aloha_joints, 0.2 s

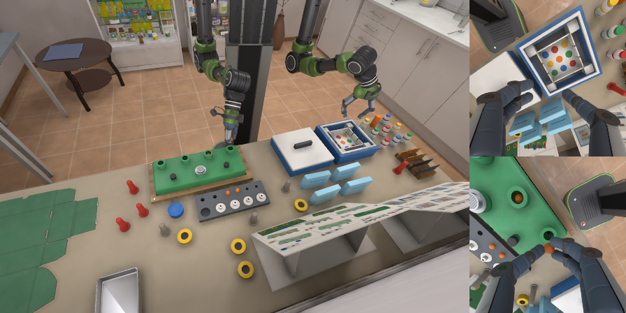R joints -19 -8 119 -25 -79 -142, 446 -140 151, 0 0 -100, -94 35 0, 8, tips 0 -13 145, 12 12 146, -12 12 146. L joints 20 -6 129 -29 -93 -141, 397 390 217, 0 0 -100, 37 93 0, 44, tips 0 31 145, 12 -30 147, -12 -30 147. Torso joints 773. Base. Camera 1077 -208 814, -62 9 -78, 9 99 4
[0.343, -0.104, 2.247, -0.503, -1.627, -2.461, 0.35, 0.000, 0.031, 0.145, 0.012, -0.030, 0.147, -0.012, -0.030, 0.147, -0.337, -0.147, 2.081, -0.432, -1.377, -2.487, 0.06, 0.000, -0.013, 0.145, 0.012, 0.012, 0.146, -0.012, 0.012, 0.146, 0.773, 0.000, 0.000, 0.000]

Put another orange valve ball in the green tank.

[0.343, -0.104, 2.247, -0.503, -1.627, -2.461, 0.35, 0.000, 0.031, 0.145, 0.012, -0.031, 0.147, -0.012, -0.031, 0.147, -0.338, -0.150, 2.063, -0.434, -1.358, -2.477, 0.00, 0.000, -0.007, 0.143, 0.012, 0.008, 0.145, -0.012, 0.008, 0.145, 0.773, 0.000, 0.000, 0.000]
